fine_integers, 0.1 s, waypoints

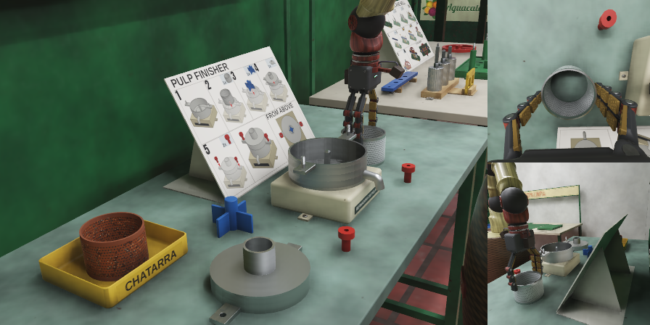R 410 -465 68, 0 0 -100, 29 96 -1, 109. Base. Camera 311 825 510, 29 -88 -37, -96 -29 -5
41016,-46544,6838,-4627,-31062,77,10885,0,0,0

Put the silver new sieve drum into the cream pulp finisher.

41467,-44267,17112,-4477,-31115,115,9967,42,85,1
